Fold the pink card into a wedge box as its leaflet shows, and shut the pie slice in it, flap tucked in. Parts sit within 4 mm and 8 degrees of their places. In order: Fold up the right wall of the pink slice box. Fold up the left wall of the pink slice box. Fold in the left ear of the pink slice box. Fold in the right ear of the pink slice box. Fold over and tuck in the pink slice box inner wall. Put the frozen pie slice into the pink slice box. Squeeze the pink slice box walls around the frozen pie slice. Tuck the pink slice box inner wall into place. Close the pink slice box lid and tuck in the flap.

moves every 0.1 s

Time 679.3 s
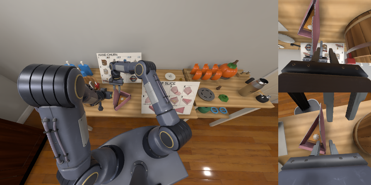C556 R456675367494591458401500513029e513589345 L445658356508575566401500513029e458545284

R500499499
hold
hold
hold
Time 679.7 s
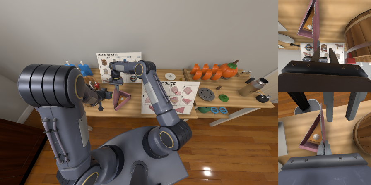C556 R456675367494591458401500513002e513589344 L445658356508574566401499513029e458545284

hold
L502499498
L510498497
L517498496
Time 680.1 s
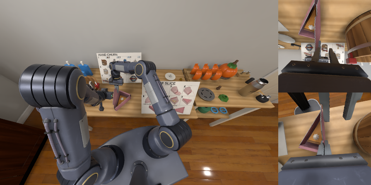C556 R456675367494591458401500513001e513589344 L448658355508574566401499513029e459545284

L518500497
L515502499
L513505501
R499500500 L512507503
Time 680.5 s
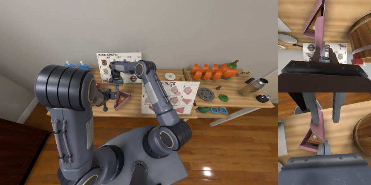C556 R456675367494591458401499512001e513588345 L453659356507574567401499512028e465546284

L509508504
L507508504
L507507505
L508507506500500499492
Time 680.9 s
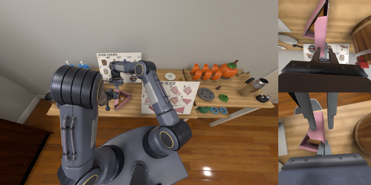C556 R456675367494591458401499512001e513589345 L456662358508574566401499512028e469549286

L508507509
R499500499500500500523 L505507510
R500500498500500500500 L501504509500500500500
hold
